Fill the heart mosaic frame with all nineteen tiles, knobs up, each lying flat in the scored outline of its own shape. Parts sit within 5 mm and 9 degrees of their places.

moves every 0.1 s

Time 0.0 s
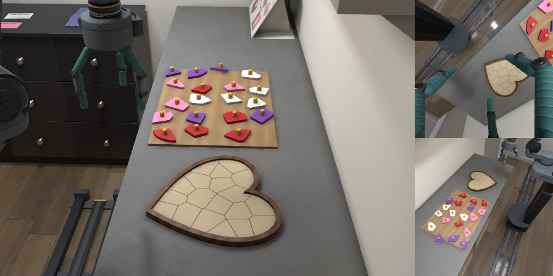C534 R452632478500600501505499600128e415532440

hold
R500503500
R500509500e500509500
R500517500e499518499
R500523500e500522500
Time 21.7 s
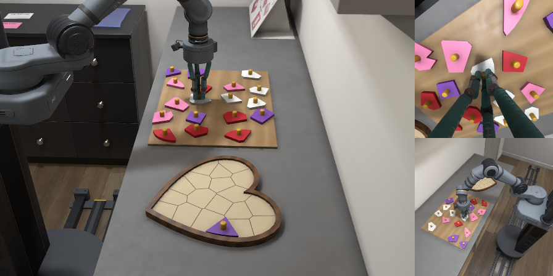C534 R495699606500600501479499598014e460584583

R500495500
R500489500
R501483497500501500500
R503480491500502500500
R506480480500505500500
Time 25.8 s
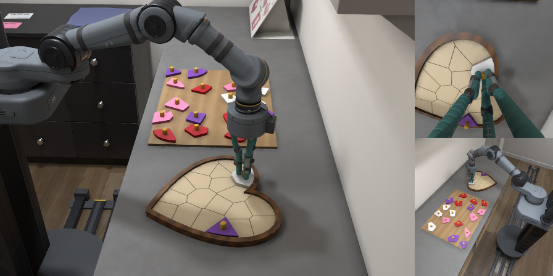C534 R527698498500600501574499567014e476598512

hold
hold
hold
R499496500
R499492501
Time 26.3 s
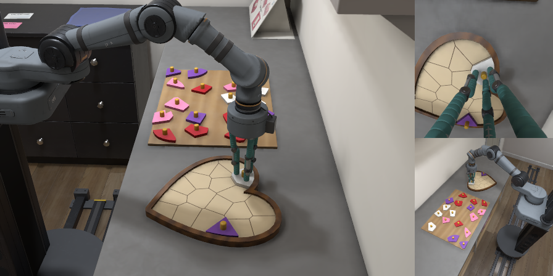C534 R527698498500600501574499567027e476598512

R499487504
R499484509
R496485521
R493488533
R490491546
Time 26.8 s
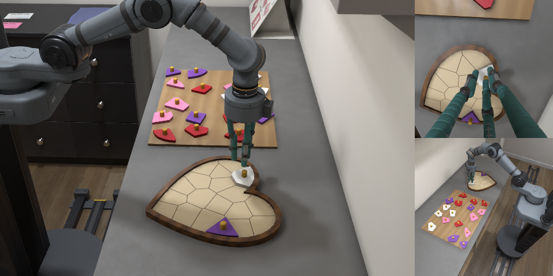C534 R525690507501600501574499568027e474590518

R488494556
R487497561
R486499561
R486500562
R486500563
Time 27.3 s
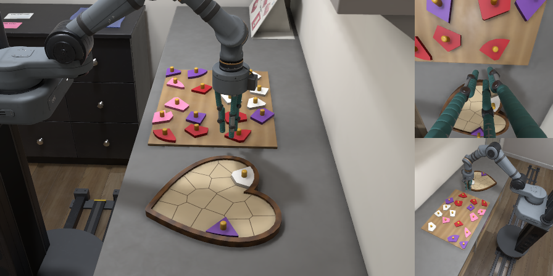C534 R518689539501600501574499567027e469581539

R486500562
R486500561
R486500562
R487500562
R487500562
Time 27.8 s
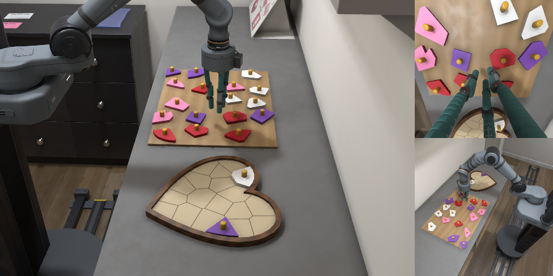C534 R510689573500600501574499567027e465579562

R486500562
R486501562
R487502562500499500500
R488503560
R488504558
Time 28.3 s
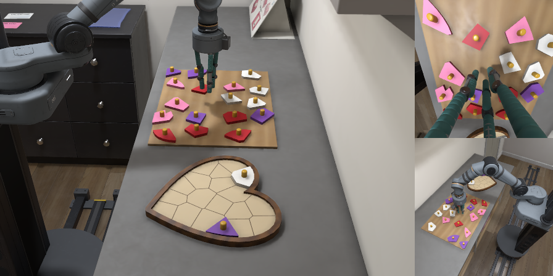C534 R502689607500600500573500568027e459583583

R489506550
R491506539
R495505524
R498503512
R500502504
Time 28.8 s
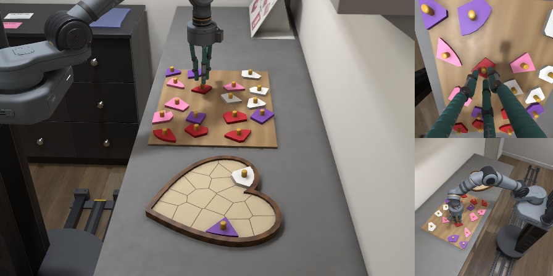C534 R497692625500600500573500568027e457589595

hold
R500500500
hold
R500501500
R500505500
R501510500
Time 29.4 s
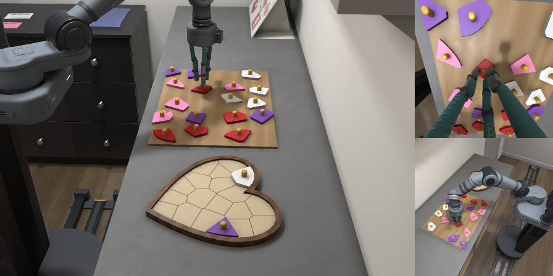C534 R497693626500600501573499568027e457589596

R501514500
R501514500501500500481
R500510500
R500505500
hold
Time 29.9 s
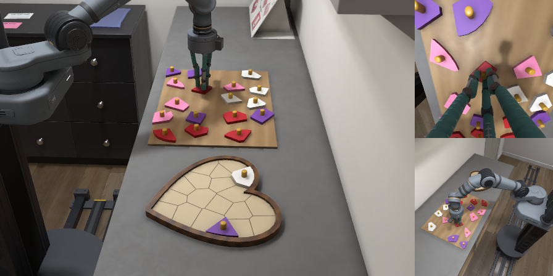C534 R498699626500600501573499568016e458592596

hold
hold
hold
hold
R500495500
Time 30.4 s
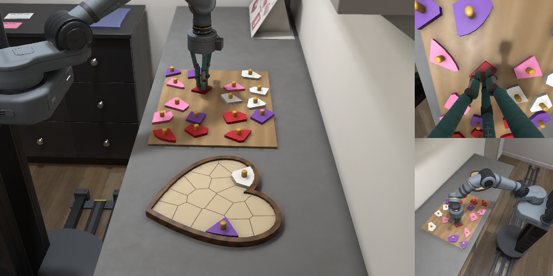C534 R498699626500600501573499568014e458592596

R500489499
R499483496500499500500
R498479491500497500500
R497480479499494500500
R495483466499490500500
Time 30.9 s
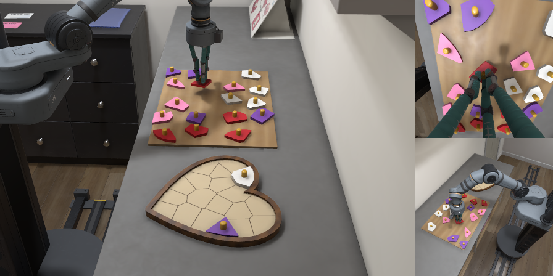C534 R497690621501600501570499572014e456585592

R493488453500485501500
R491493444500482501500
R491497438500480501500
R490499437499480501500
R490499437499480501500
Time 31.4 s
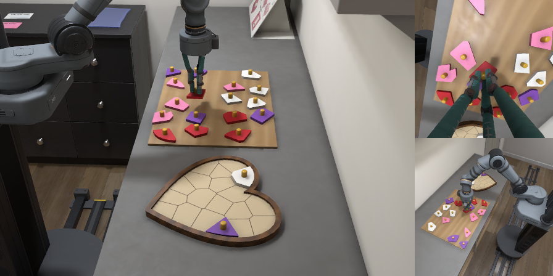C534 R493687591501600502542498591014e454572571

R490500437499480501500
R490500436499480501500
R490500437499480500500
R490500437500479500500
R490500437500479500500
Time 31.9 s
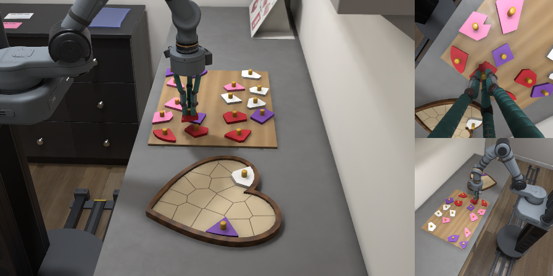C534 R488687556501600501505499600014e453566548

R491500437499480501500
R491500437499480501500
R490500437499479500500
R490500437499479500500
R490500437499480500500
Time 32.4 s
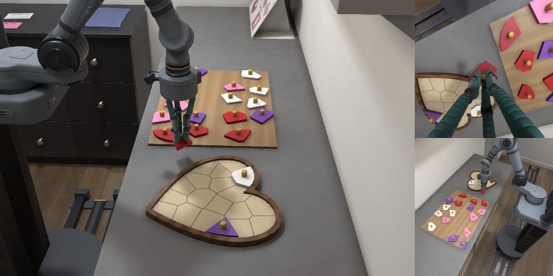C534 R483687521500600501467499594014e450564524

R491500437500480500500
R491500437500479500500
R491500437499479500500
R491502439499480500500
R492503442499481500500
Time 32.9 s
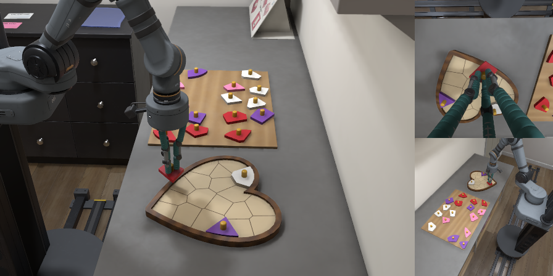C534 R479687490500600501437499577014e445567500

R493506449499484500500
R494509460499487499500
R496511475499491499500
R498511488
R500509496499499500500
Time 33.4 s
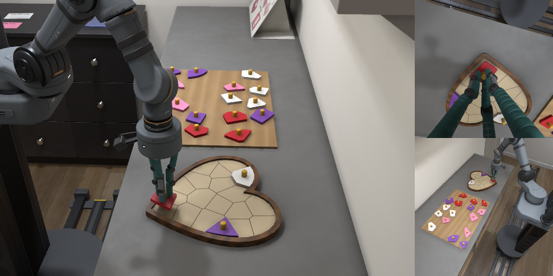C534 R476692468500600500420500560014e445572486

R501506499
hold
hold
hold
R501504501
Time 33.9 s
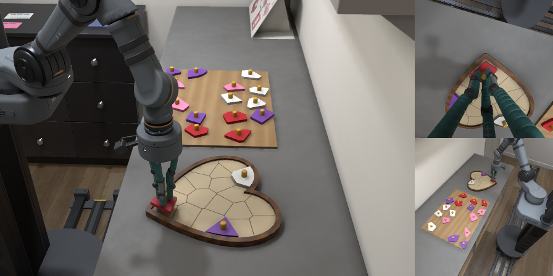C534 R476693467500600500420500560014e445573486

R502508501500499500500
R502510500
R500510500
R499507500
R498504500
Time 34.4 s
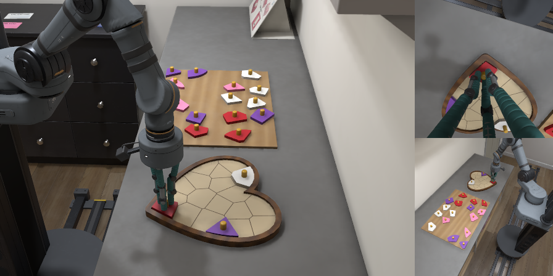C534 R476698468500600500419500559014e448576485

R499502499
hold
hold
R500501500501500500513
hold
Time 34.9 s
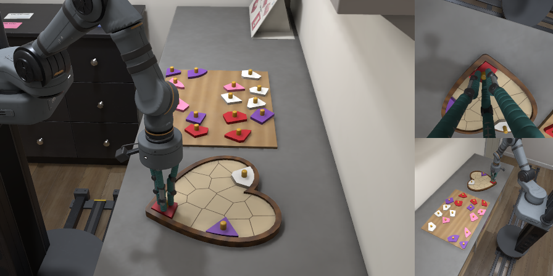C534 R476699467500600500419500559017e448576484

hold
R500500500
hold
hold
R500498500
R500494500
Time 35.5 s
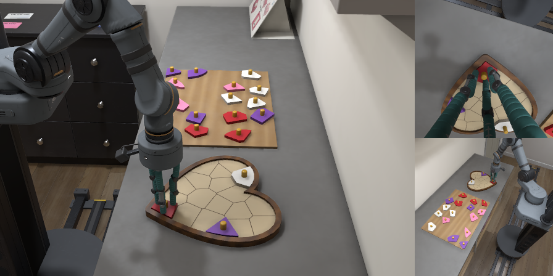C534 R476698467500600501419500559027e448576484

R500489502
R499484505
R499483515
R498485530
R496489545
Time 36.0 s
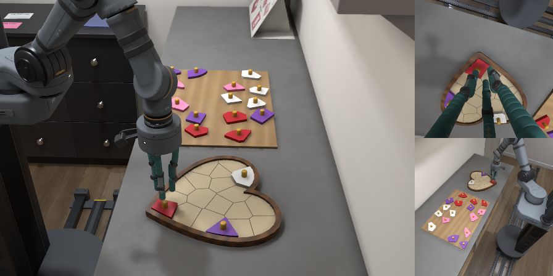C534 R476691474501600501419500559027e444570491

R495493556
R495496563500500501500
R494498567
R494500568
R494500568
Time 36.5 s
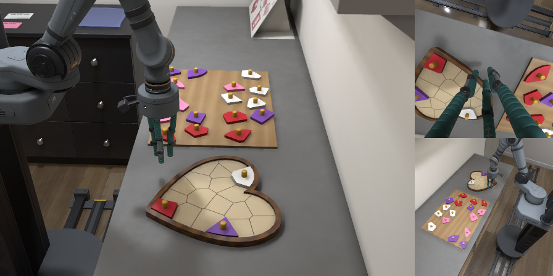C534 R472689509500600500419500559027e445563514

R494500568
R494500568
R494500567
R494501567
R494503567
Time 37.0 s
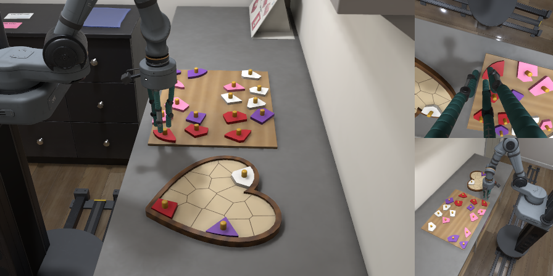C534 R468689546500600500419500559027e445561541

R495504566
R496505559
R496506549
R497506535
R498504520
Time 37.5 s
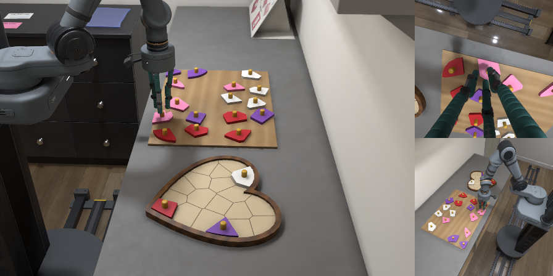C534 R465692575500600500419500559027e445564563

R499502508
R500501502
hold
hold
R501505500
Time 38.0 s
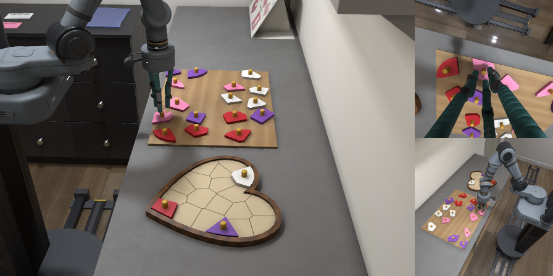C534 R465692577500600501419499559027e445565565

R501511500
R501515500
R501515500500500499481
R500510500
R500505500
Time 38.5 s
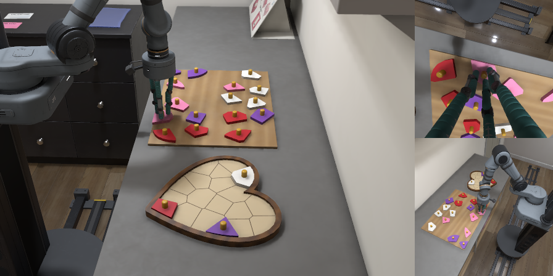C534 R466699577500600501419500559021e450569568

hold
hold
hold
hold
hold
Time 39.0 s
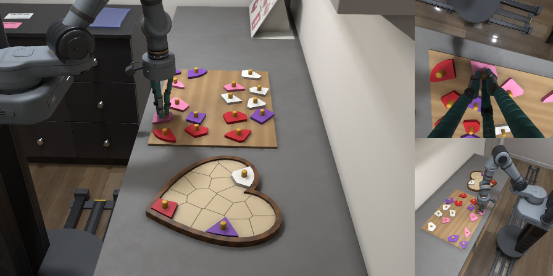C534 R466699577501600501419500559014e451569568

R500495500
R500489499
R501482497500501500500
R504479492500503500500
R511480480500506501500
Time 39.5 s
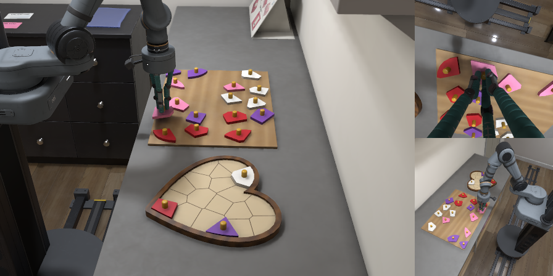C534 R467692576501600501420500560014e446565563

R518484468500509501500
R525489456500513500500
R530493447499515500500
R532497443499516500500
R533500442500517500500
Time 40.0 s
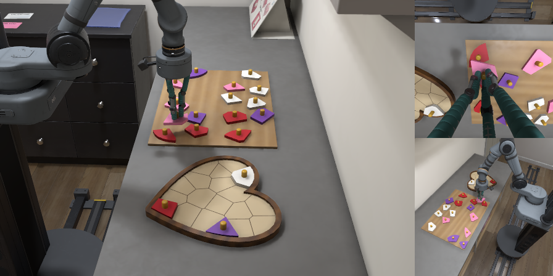C534 R481687551500600501437499578014e449564544

R533500441500518499500
R533500440499518499500
R533500441499517499500
R534500442499517499500
R534501441499517499500
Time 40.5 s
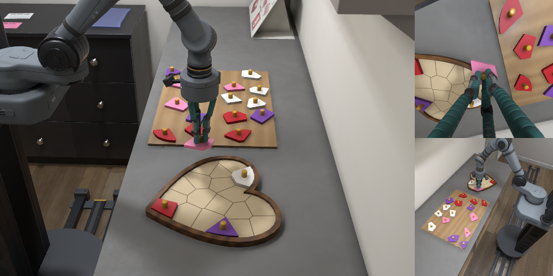C534 R499687519500600501467499594014e459571523

R533501441499517500500
R533502442499517499500
R532504445499516499500
R527506453499513499500
R522508463499510498500
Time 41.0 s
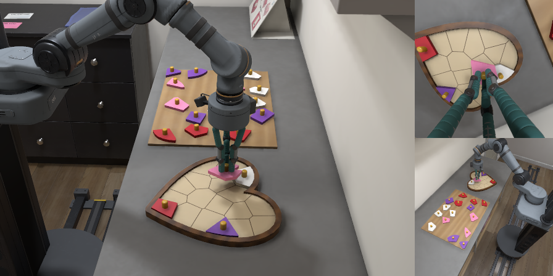C534 R515688491499600501494499600014e468586505

R515510477499507498500
R508511488499504499500
R504510496
R502507500
hold
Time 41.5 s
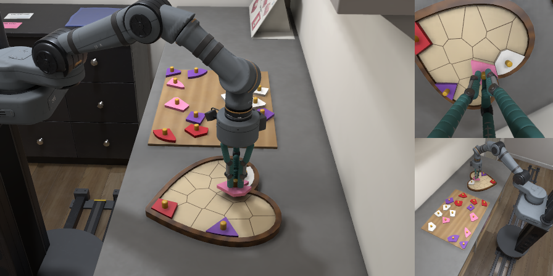C534 R521694482500600500503500600014e471594501

hold
hold
R499503500
R498506500
R499509500
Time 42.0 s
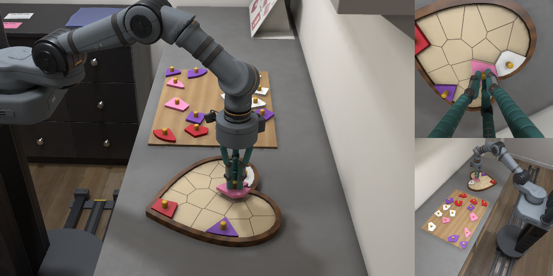C534 R520695482500600500503500600014e471594501

R500509500
R501507500
R502505500
hold
hold
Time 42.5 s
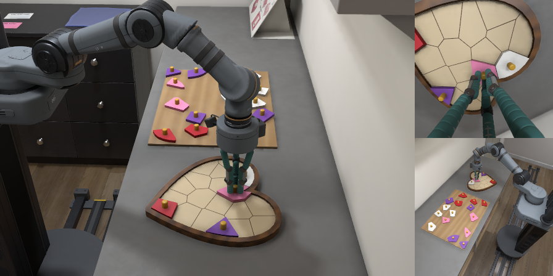C534 R521698482500600500503500600014e472596501

R500500501
hold
R500500500501500500513
R500500500
hold
hold
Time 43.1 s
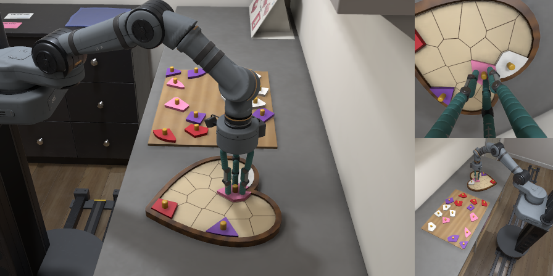C534 R521698482500600501503499600027e472597500

hold
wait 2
R500496500
R500492501
R499487503500499500500
R497484508
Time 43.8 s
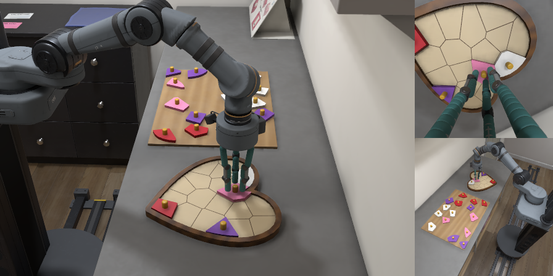C534 R520695483501600501503499600027e471594501

R495485519500498500500
R492488532500496500500
R488491545500494500500
R485494552499493501500
R484497556500493501500
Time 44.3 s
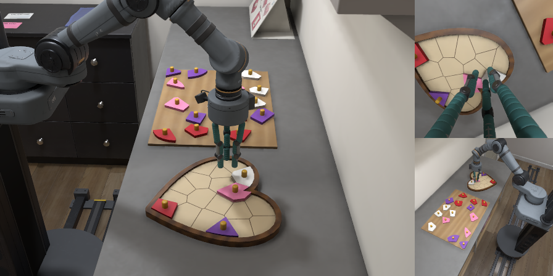C534 R515689502501600500494500600027e467582513

R484499558500493501500
R483500558500493501500
R483500559500493500500
R483499559501492500500
R483499558501492501500
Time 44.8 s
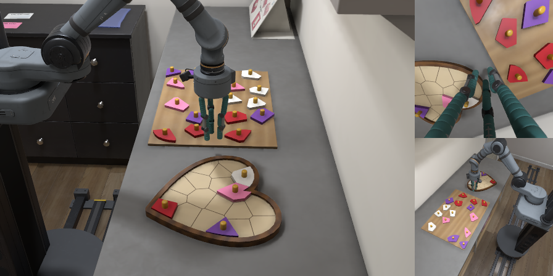C534 R505689534501600500480500598027e463573534

R484501558500493501500
R484502558500493501500
R484503557501493501500
R485504554501493500500
R487506546500494500500
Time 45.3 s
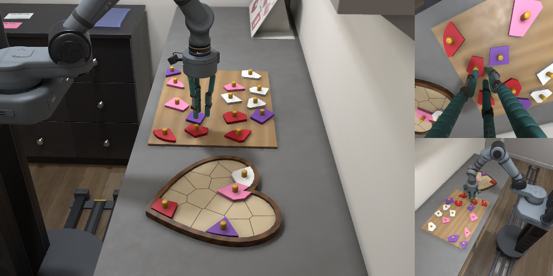C534 R497690562500600500468500595027e459572554

R489506536500495500500
R494505523501497500500
R497504512
R499502504
R500500501500499500500
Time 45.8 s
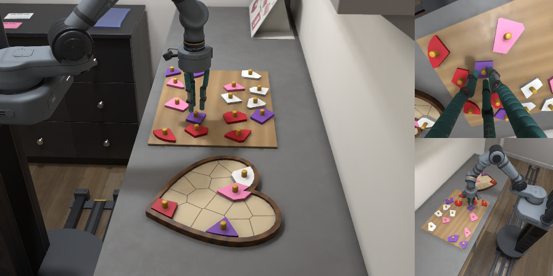C534 R493692577500600501463500593027e458573562

hold
hold
R501505500
R501511499
R501514499
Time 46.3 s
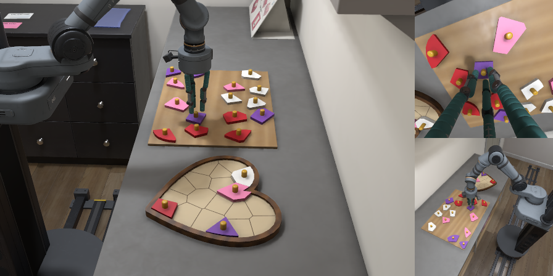C534 R493695577500600500462500592027e459574563

R500514499500500500481
R500510500
R500506500
hold
hold
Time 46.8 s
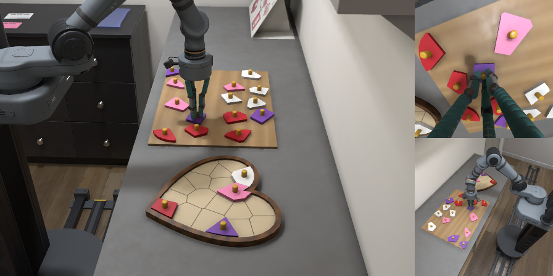C534 R493699577500600500462500592015e462577564

hold
hold
hold
R500495500
R500489500
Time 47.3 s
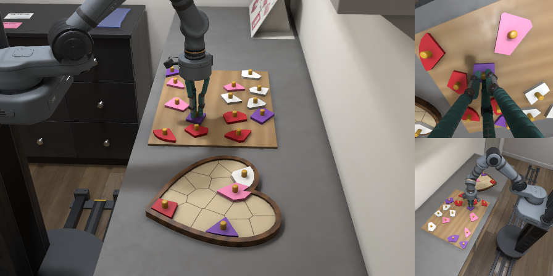C534 R493699577500600500462500592014e461577563

R500483497500503501500
R501479493500507501500
R503480483500515500500
R505484473500524500500
R506489462500534500500
